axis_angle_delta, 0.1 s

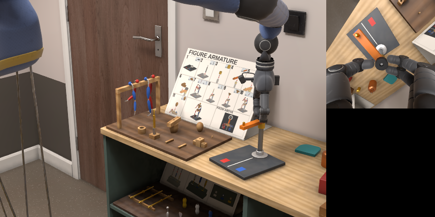R 763 -552 156, 0 0 -100, 85 53 0, 28, tips 0 -27 158, 15 24 160, -15 24 160. Base. Camera -769 -1289 825, 75 56 -35, 60 -80 -1

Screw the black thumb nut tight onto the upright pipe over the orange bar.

position: 0.1 0.0 0.1; rotation: 0.00 0.00 1.00 25.0; gripper: 3.2; thumb: 0.0 -0.1 0.0; index: 0.0 0.2 0.0; middle: 0.0 0.2 0.0
base: 0.0 0.0 0.0
